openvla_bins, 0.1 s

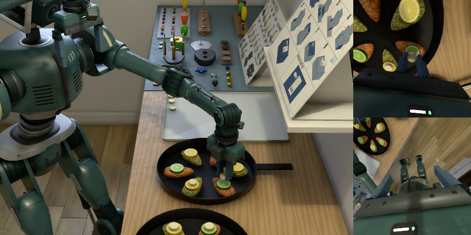R -244 -163 1279, 1 85 53, -66 40 -64, 110. L 144 171 1508, 1 85 52, 68 38 -63, 24. Base. Camera 1014, -1 -85 -53

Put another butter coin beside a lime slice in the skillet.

128 128 128 128 128 128 255 128 129 129 128 128 128 51 128 128 128
